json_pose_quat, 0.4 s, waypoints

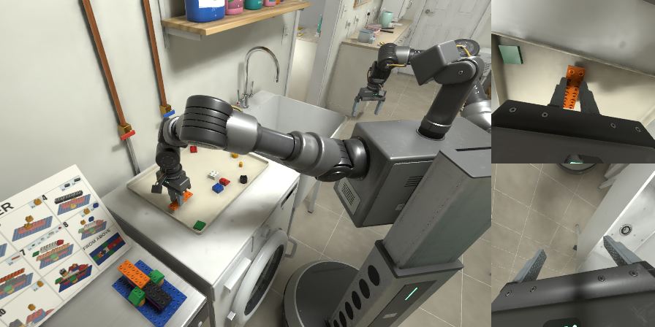R 576 -172 142, 0 0 -100, 0 100 0, 110. L 195 722 41, 1 1 -100, 66 75 1, 25. Base. Camera -460 598 733, 76 -14 -63, -15 -99 3
{"right": {"position": [0.576, -0.172, 0.142], "rotation": [0.001, 0.000, -1.000, 0.001], "gripper": 0.110}, "left": {"position": [0.195, 0.722, 0.041], "rotation": [0.002, 0.352, 0.936, 0.004], "gripper": 0.025}, "base": [0.000, 0.000, 0.000]}

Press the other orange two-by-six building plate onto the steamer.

{"right": {"position": [0.576, -0.174, 0.142], "rotation": [0.000, 0.000, -1.000, 0.000]}, "left": {"position": [0.106, 0.736, 0.081], "rotation": [0.000, 0.554, 0.833, 0.000], "gripper": 0.000}}
